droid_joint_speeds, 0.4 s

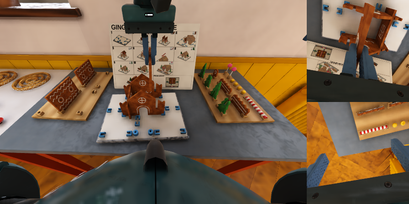R joints 165 61 -133 92 -57 115 -64, 352 -392 287, -1 1 -100, 100 0 -1, 110. L joints 135 13 -108 85 134 -89 68, 411 16 221, 0 0 -100, -5 100 0, 7. Torso joints 250. Base. Head 1 47. Camera 109 1 358, 69 1 -73, 1 -100 0

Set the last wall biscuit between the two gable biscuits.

[0.00, 0.01, 0.00, 0.00, 0.00, 0.00, 0.00, 0.00, -0.14, -0.09, -0.03, 0.11, -0.11, 0.20, 0.14, 0.93, 0.000, 0.000, 0.000, 0.000, 0.00, 0.00]
